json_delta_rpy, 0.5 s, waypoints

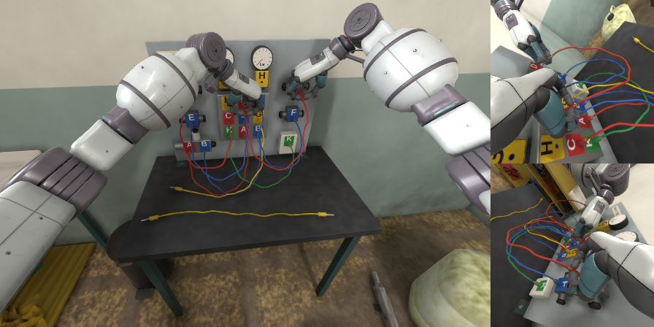R 939 -231 305, 38 1 -92, -1 100 0, 0, tips 24 43 133, 27 70 135, 9 56 79. L 924 -34 255, 36 4 -93, -12 99 0, 0, tips 24 -43 133, 27 -70 136, 9 -56 78. Base. Head -3 38. Camera 256 -3 556, 79 -3 -62, -4 -100 0

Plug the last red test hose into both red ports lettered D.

{"right": {"position": {"x": 0.9, "y": -0.4, "z": -0.8}, "rotation": {"roll": -0.3, "pitch": -0.3, "yaw": -0.3}, "thumb": {"thumb_x": 1.0, "thumb_y": 5.5, "thumb_z": -1.5}, "index": {"index_x": 1.0, "index_y": -6.5, "index_z": -3.5}, "middle": {"middle_x": 0.0, "middle_y": -0.6, "middle_z": 0.2}}, "left": {"position": {"x": 1.4, "y": 0.0, "z": 0.6}, "rotation": {"roll": 0.0, "pitch": -0.4, "yaw": 0.1}, "thumb": {"thumb_x": 1.0, "thumb_y": -5.5, "thumb_z": -2.5}, "index": {"index_x": 1.0, "index_y": 5.5, "index_z": -3.5}, "middle": {"middle_x": 0.0, "middle_y": 0.6, "middle_z": 0.3}}, "base": {"forward": 0.0, "left": -0.1, "turn_left": 0.0}}
